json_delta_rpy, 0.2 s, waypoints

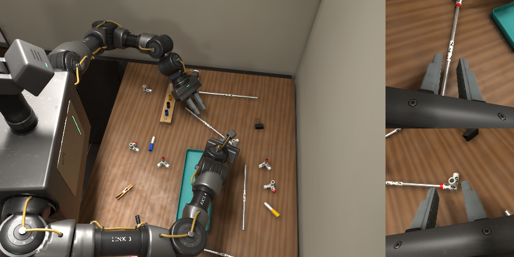R 606 181 868, 39 69 -61, 87 -50 0, 34. L 503 349 861, 51 -53 -67, -72 -69 0, 22. Base. Camera 438 -540 2022, 3 57 -82, 100 -4 0

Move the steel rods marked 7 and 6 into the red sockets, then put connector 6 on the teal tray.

{"right": {"position": {"x": 5.5, "y": 7.9, "z": -9.2}}, "left": {"position": {"x": 4.9, "y": -6.0, "z": -12.2}}}
